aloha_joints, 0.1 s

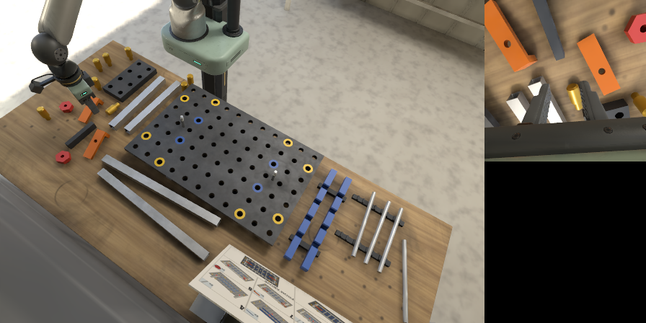R joints 0 34 3 95 -1 55 18, 576 24 86, -6 1 -100, -24 -97 0, 38. Torso joints 520. Base. Camera 837 715 807, -44 -21 -87, -54 84 7
[0.004, 0.595, 0.060, 1.651, -0.022, 0.951, 0.306, 0.34, 0.520, 0.000, 0.000, 0.000]

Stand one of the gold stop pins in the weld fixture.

[0.011, 0.663, 0.072, 1.561, -0.027, 1.104, 0.260, 0.34, 0.520, 0.000, 0.000, 0.000]
